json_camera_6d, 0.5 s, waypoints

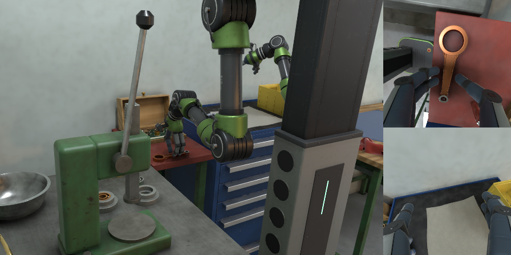R 255 -285 1781, -34 36 87, 91 -8 40, 126, tips 0 -75 146, 12 74 147, -12 74 147. L -73 95 1436, -2 96 28, -57 -25 78, 29, tips 0 24 145, 12 -23 147, -12 -23 147. Base. Camera 1489, 6 -94 -33
{"right": {"position": [0.255, -0.285, 1.781], "rotation": [-0.218, -0.928, 0.301, 0.913, -0.085, 0.399], "gripper": 0.126, "thumb": [0.000, -0.075, 0.146], "index": [0.012, 0.074, 0.147], "middle": [-0.012, 0.074, 0.147]}, "left": {"position": [-0.073, 0.095, 1.436], "rotation": [-0.820, 0.144, -0.554, -0.572, -0.247, 0.783], "gripper": 0.029, "thumb": [0.000, 0.024, 0.145], "index": [0.012, -0.023, 0.147], "middle": [-0.012, -0.023, 0.147]}, "base": [0.000, 0.000, 0.000]}

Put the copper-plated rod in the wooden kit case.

{"right": {"position": [0.255, -0.285, 1.781], "rotation": [-0.218, -0.929, 0.300, 0.913, -0.085, 0.399], "gripper": 0.126, "thumb": [0.000, -0.075, 0.146], "index": [0.012, 0.074, 0.147], "middle": [-0.012, 0.074, 0.147]}, "left": {"position": [-0.073, 0.106, 1.439], "rotation": [-0.820, 0.144, -0.554, -0.572, -0.247, 0.782], "gripper": 0.030, "thumb": [0.000, 0.024, 0.145], "index": [0.012, -0.023, 0.147], "middle": [-0.012, -0.023, 0.147]}, "base": [0.000, 0.000, 0.000]}
